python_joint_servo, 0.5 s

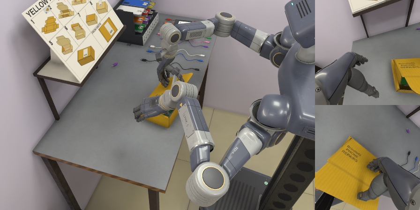R joints 12 95 -79 67 88 -101 57, 496 -22 156, -57 2 -82, 82 -3 -57, 81, tips 15 -1 124, 21 95 125, 4 95 125, -12 95 122, -27 94 108. L joints 66 96 -77 117 70 -73 82, 485 208 190, 11 -30 -95, -93 -36 0, 95, tips 15 9 124, 21 -100 126, 4 -102 125, -12 -102 121, -27 -99 105. Torso joints 541. Base. Camera 140 856 1005, 31 -62 -73, -90 -43 -2
right.servo_j([0.213, 1.649, -1.381, 1.177, 1.540, -1.756, 1.001])
right.gripper.move(0.081)
right.move_thumb(0.015, -0.001, 0.124)
right.move_index(0.021, 0.095, 0.125)
right.move_middle(0.004, 0.095, 0.125)
right.move_ring(-0.012, 0.095, 0.122)
right.move_little(-0.027, 0.094, 0.108)
left.servo_j([1.151, 1.683, -1.335, 2.042, 1.225, -1.272, 1.439])
left.gripper.move(0.095)
left.move_thumb(0.015, 0.009, 0.124)
left.move_index(0.021, -0.100, 0.126)
left.move_middle(0.004, -0.102, 0.125)
left.move_ring(-0.012, -0.102, 0.121)
left.move_little(-0.027, -0.099, 0.105)
torso.move(0.541)
base.move(0.000, 0.000, 0.000)

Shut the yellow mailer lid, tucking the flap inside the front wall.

right.servo_j([0.275, 1.640, -1.405, 1.374, 1.458, -1.682, 1.123])
right.move_middle(0.005, 0.095, 0.126)
right.move_ring(-0.012, 0.095, 0.121)
right.move_little(-0.028, 0.095, 0.107)
left.servo_j([1.033, 1.598, -1.362, 1.659, 1.512, -1.081, 0.432])
left.move_index(0.021, -0.102, 0.126)
left.move_ring(-0.012, -0.102, 0.122)
left.move_little(-0.028, -0.102, 0.103)
torso.move(0.539)
